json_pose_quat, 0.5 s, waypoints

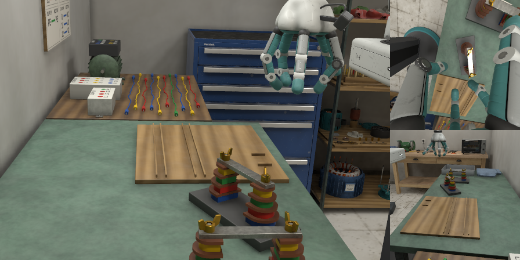R 408 257 280, 1 1 -100, 81 -59 0, 57, tips 0 -37 146, 113 -37 129, 22 30 146, -21 29 147, -111 -36 131. Base. Camera 671 1071 451, -9 -95 -31, -100 9 4
{"arm": {"position": [0.408, 0.257, 0.280], "rotation": [0.001, -0.892, -0.452, -0.006], "gripper": 0.057, "thumb": [0.000, -0.037, 0.146], "index": [0.113, -0.037, 0.129], "middle": [0.022, 0.030, 0.146], "ring": [-0.021, 0.029, 0.147], "little": [-0.111, -0.036, 0.131]}, "base": [0.000, 0.000, 0.000]}

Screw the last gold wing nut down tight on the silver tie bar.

{"arm": {"position": [0.384, 0.240, 0.279], "rotation": [0.001, -0.892, -0.451, -0.002], "gripper": 0.058, "index": [0.114, -0.037, 0.128], "ring": [-0.021, 0.030, 0.147], "little": [-0.113, -0.036, 0.129]}}
